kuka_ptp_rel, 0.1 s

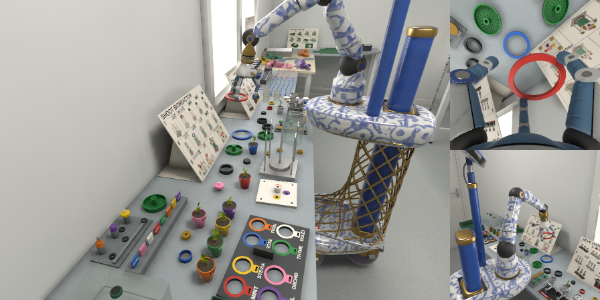R joints -47 28 -24 101 12 46 -11, 498 231 225, 13 3 -99, 86 49 13, 111, tips 0 -57 147, 59 30 148, -59 30 148. Torso joints 593. Base. Camera 11 1358 602, 40 -78 -48, -89 -45 -2

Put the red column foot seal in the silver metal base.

PTP_REL {A1 -5.21, A2 -2.34, A3 -1.40, A4 3.10, A5 -1.95, A6 -1.68, A7 7.42}
GRIP(95.8)
